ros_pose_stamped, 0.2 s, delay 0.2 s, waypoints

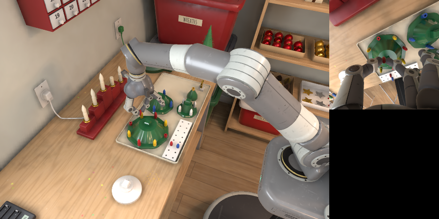R 686 -15 139, -1 -1 -100, -46 -89 1, 6, tips 0 -16 175, 30 99 174, 0 13 177, -30 98 175. Camera 322 626 896, 26 -65 -72, -92 -40 3
pose: {position: {x: 0.6862, y: -0.0152, z: 0.1393}, orientation: {x: 0.972, y: -0.235, z: -0.003, w: 0.004}}
gripper: {position: 0.0065}
thumb: {thumb_x: 0.0000, thumb_y: -0.0163, thumb_z: 0.1751}
index: {index_x: 0.0303, index_y: 0.0989, index_z: 0.1743}
middle: {middle_x: 0.0000, middle_y: 0.0135, middle_z: 0.1774}
ring: {ring_x: -0.0303, ring_y: 0.0983, ring_z: 0.1752}

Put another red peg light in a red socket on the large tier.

pose: {position: {x: 0.7380, y: -0.0152, z: 0.0908}, orientation: {x: 0.999, y: -0.052, z: -0.002, w: 0.001}}
gripper: {position: 0.0000}
thumb: {thumb_x: 0.0000, thumb_y: -0.0108, thumb_z: 0.1731}
index: {index_x: 0.0303, index_y: 0.0949, index_z: 0.1763}
middle: {middle_x: 0.0000, middle_y: 0.0038, middle_z: 0.1737}
ring: {ring_x: -0.0303, ring_y: 0.0974, ring_z: 0.1757}
